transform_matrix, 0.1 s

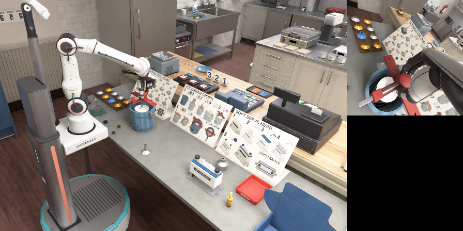R 479 -99 254, -1 0 -100, 79 61 -1, 37, tips 22 37 176, 35 95 178, 9 96 177, -15 60 80, -31 59 72. Base. Camera -546 -1427 1133, 60 60 -53, 73 -69 4
matrix: -0.607 0.795 -0.014 0.479 0.795 0.607 0.001 -0.099 0.009 -0.010 -1.000 0.254; gripper: 0.037; thumb: 0.022 0.037 0.176; index: 0.035 0.095 0.178; middle: 0.009 0.096 0.177; ring: -0.015 0.060 0.080; little: -0.031 0.059 0.072
base: 0.000 0.000 0.000

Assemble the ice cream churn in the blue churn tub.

matrix: -0.609 0.793 -0.021 0.474 0.793 0.610 0.012 -0.095 0.022 -0.009 -1.000 0.251; gripper: 0.022; thumb: 0.025 0.071 0.165; index: 0.032 0.076 0.173; middle: 0.008 0.080 0.172; ring: -0.015 0.061 0.080
